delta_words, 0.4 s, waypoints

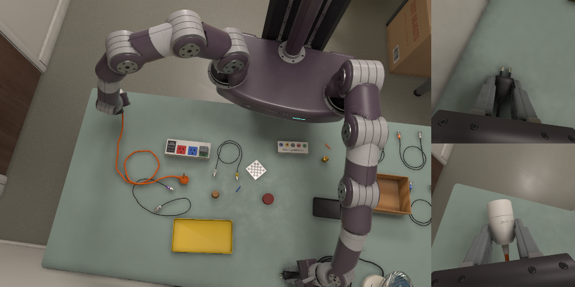R -388 1082 538, -14 86 48, 95 -1 31, 39. L 267 1157 -119, -49 87 -10, -11 5 99, 28. Base. Camera 1175, 0 95 31, 100 0 0

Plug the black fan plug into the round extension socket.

R right 0 close 37 L left 3 up 16 away 7 tipaway 0 close 10 B500500500
